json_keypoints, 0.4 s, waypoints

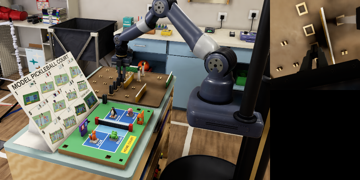R 595 -205 54, 0 0 -100, -100 2 0, 18. Base. Camera 120 1118 656, 25 -86 -44, -96 -29 1
{"arm": {"points": [594.8, -204.8, 173.8, 613.6, -205.7, 53.8, 576.0, -204.8, 53.8]}, "base": [0.0, 0.0, 0.000]}

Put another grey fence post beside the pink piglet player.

{"arm": {"points": [595.1, -205.8, 186.8, 604.6, -206.2, 66.7, 584.6, -205.7, 66.8]}}
